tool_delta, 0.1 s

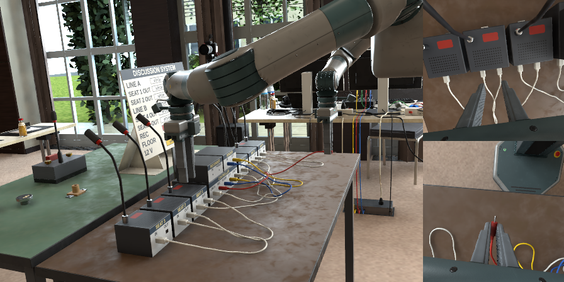R 407 412 1566, 0 100 0, -47 0 -89, 12. L -96 351 1170, 0 100 0, 41 0 91, 34. Base. Camera 516, -2 21 98, 100 8 0

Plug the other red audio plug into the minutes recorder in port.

R500553494500500557488 L498439464500500500540 B500500500
